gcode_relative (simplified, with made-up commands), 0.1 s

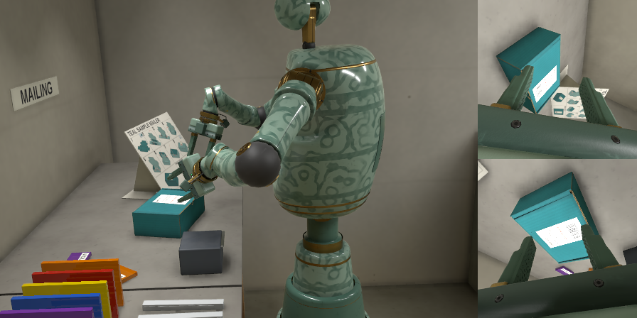R 427 -102 200, 27 25 -93, -93 31 -19, 60. L 395 208 190, 76 -40 -51, 45 -23 86, 60. Base. Camera -97 1493 634, 23 -94 -26, -97 -22 -5

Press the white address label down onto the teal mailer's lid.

M2
